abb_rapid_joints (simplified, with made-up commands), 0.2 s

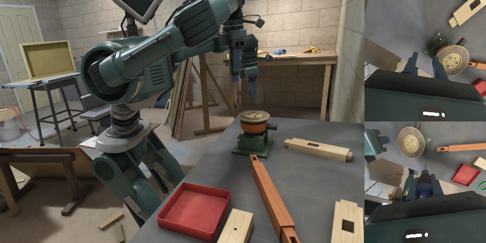R joints 111 14 -82 93 -69 101 -120, 389 8 1101, 1 0 -100, 40 -92 0, 28. L joints 97 47 -93 111 89 -89 -104, 447 185 959, 11 2 -99, 20 -98 0, 38. Torso joints 358. Base. Camera 464 -837 1227, -30 89 -34, 95 28 -10
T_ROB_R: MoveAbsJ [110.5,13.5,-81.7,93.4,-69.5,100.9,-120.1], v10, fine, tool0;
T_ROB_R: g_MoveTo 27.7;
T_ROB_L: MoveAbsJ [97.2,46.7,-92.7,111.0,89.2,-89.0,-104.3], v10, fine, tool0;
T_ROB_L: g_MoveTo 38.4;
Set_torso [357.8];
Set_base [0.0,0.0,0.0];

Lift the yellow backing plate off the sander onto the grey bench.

T_ROB_R: MoveAbsJ [113.8,19.0,-81.4,101.3,-64.2,100.7,-126.4], v300, fine, tool0;
T_ROB_R: g_MoveTo 0.2;
T_ROB_L: MoveAbsJ [96.0,38.9,-92.4,106.3,92.9,-90.0,-96.2], v300, fine, tool0;
Set_torso [356.4];
Set_base [-0.1,0.0,0.0];
